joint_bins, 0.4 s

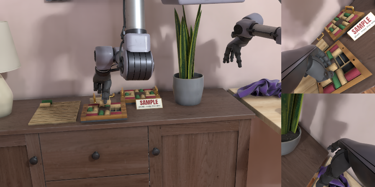R joints -37 28 137 9 -61 23, 301 -328 185, 0 1 -100, 100 0 0, 96, tips 15 -12 123, 26 105 124, 5 106 125, -16 106 122, -40 102 103. L joints -27 5 119 3 -64 -10, 297 300 74, -14 14 -98, -97 17 16, 16, tips 15 -30 124, 22 -62 126, 5 -62 124, -12 -42 56, -28 -39 51. Torso joints 599. Base. Camera -1003 505 499, 92 -26 -29, -28 -96 -3

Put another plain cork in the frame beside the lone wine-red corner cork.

128 127 128 128 128 127 255 128 128 128 128 128 128 128 128 128 128 128 128 128 128 128 123 99 113 106 146 114 4 128 128 128 128 128 128 128 128 128 128 127 128 128 127 127 128 128 128 128
